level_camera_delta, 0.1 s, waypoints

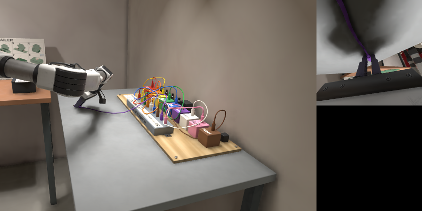R -368 427 1157, -61 77 21, -32 0 -95, 12. Base. Camera 443, 2 33 94, 100 -6 0

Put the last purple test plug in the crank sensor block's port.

R500501501500500500488 B500501500
